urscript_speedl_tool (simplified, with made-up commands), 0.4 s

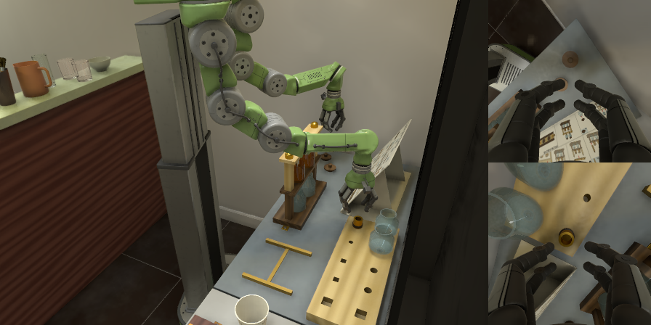R 345 799 1008, -1 100 0, -100 -1 -3, 46, tips 19 -31 147, 18 31 147, -18 30 147, -18 -30 147. L 355 724 1493, 0 100 0, 94 0 34, 14, tips 18 15 147, 18 -15 147, -18 -15 146, -18 15 146. Base. Camera 878, -3 51 86, 100 6 0

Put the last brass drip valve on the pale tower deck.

right: speedl(in_tool([0.000, -0.001, 0.100, 0.00, 0.00, 0.00]), a=5)
right: rq_move(163)
right: set_thumb([0.000, 0.000, 0.000])
right: set_index([0.000, 0.000, 0.000])
right: set_middle([0.000, 0.000, 0.000])
right: set_ring([0.000, 0.000, 0.000])
left: speedl(in_tool([0.000, 0.000, 0.000, 0.00, 0.00, 0.00]), a=5)
left: rq_move(228)
left: set_thumb([0.000, 0.000, 0.000])
left: set_index([0.000, 0.000, 0.000])
left: set_middle([0.000, 0.000, 0.000])
left: set_ring([0.000, 0.000, 0.000])
set_base([0.000, 0.000, 0.000])
